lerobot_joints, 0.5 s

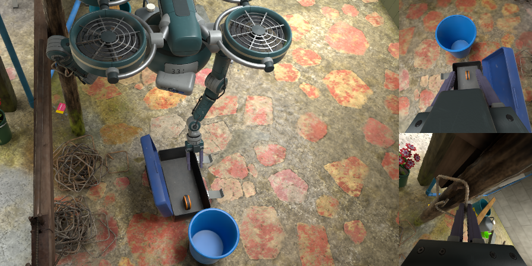R joints -46 76 -55 111 44 -70 -10, -244 -398 677, -82 -29 -48, -56 56 61, 7. L joints 2 3 -54 40 -47 -31 98, 241 108 429, 51 4 -86, 7 -100 0, 50. Torso joints 431. Camera 1082 -290 2140, -50 22 -84, 20 97 14
{"right_j1.pos": -46.3, "right_j2.pos": 76.0, "right_j3.pos": -55.0, "right_j4.pos": 110.8, "right_j5.pos": 44.3, "right_j6.pos": -70.2, "right_j7.pos": -9.9, "right_grip.pos": 8, "left_j1.pos": 2.3, "left_j2.pos": 2.7, "left_j3.pos": -54.0, "left_j4.pos": 40.2, "left_j5.pos": -47.2, "left_j6.pos": -31.4, "left_j7.pos": 97.6, "left_grip.pos": 62, "t1.pos": 431.3}

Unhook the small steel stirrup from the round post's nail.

{"right_j1.pos": -47.5, "right_j2.pos": 80.4, "right_j3.pos": -54.9, "right_j4.pos": 115.8, "right_j5.pos": 45.3, "right_j6.pos": -70.0, "right_j7.pos": -7.5, "right_grip.pos": 0, "left_j1.pos": 2.3, "left_j2.pos": 2.7, "left_j3.pos": -54.0, "left_j4.pos": 40.1, "left_j5.pos": -47.3, "left_j6.pos": -31.4, "left_j7.pos": 97.7, "left_grip.pos": 42, "t1.pos": 431.4}
